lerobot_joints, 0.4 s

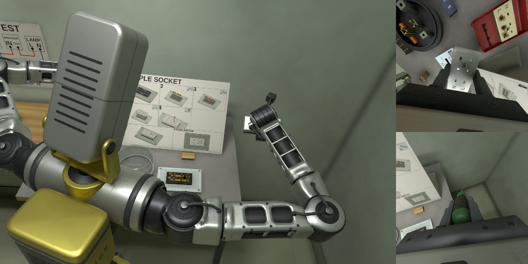R joints 95 72 -82 116 -111 72 -146, 509 -318 256, 64 -1 -77, 16 -98 14, 29. L joints 114 55 -121 106 -80 76 114, 430 266 139, 0 1 -100, 92 -39 0, 51. Torso joints 394. Base. Camera -283 -329 925, 71 21 -68, 35 -93 8
{"right_j1.pos": 95.4, "right_j2.pos": 72.2, "right_j3.pos": -82.5, "right_j4.pos": 115.5, "right_j5.pos": -111.2, "right_j6.pos": 72.3, "right_j7.pos": -146.1, "right_grip.pos": 26, "left_j1.pos": 114.2, "left_j2.pos": 54.6, "left_j3.pos": -121.1, "left_j4.pos": 106.4, "left_j5.pos": -79.7, "left_j6.pos": 76.2, "left_j7.pos": 114.0, "left_grip.pos": 47, "t1.pos": 394.0, "forward.pos": 0.0, "left.pos": 0.0, "turn_left.pos": 0.0}

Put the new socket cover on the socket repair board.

{"right_j1.pos": 95.3, "right_j2.pos": 72.3, "right_j3.pos": -82.5, "right_j4.pos": 115.6, "right_j5.pos": -111.3, "right_j6.pos": 72.1, "right_j7.pos": -146.0, "right_grip.pos": 0, "left_j1.pos": 111.5, "left_j2.pos": 42.1, "left_j3.pos": -116.4, "left_j4.pos": 111.8, "left_j5.pos": -79.2, "left_j6.pos": 73.9, "left_j7.pos": 95.0, "left_grip.pos": 37, "t1.pos": 394.5, "forward.pos": 0.0, "left.pos": 0.0, "turn_left.pos": 0.0}
